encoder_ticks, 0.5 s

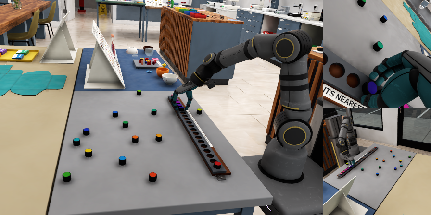R joints 30 7 -35 114 47 44 -79, 322 -324 827, -1 0 -100, 97 -26 0, 27, tips 12 19 105, 20 59 106, 5 58 105. Torso joints 362. Base. Camera 700 678 1280, -26 -88 -40, -97 25 7
2385,2126,1651,3346,2581,2546,1154,27,12,19,105,20,59,106,5,58,105,362,0,0,2048

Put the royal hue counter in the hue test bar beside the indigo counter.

2379,2113,1649,3335,2555,2556,1183,30,12,18,104,20,61,105,5,61,105,362,0,0,2048
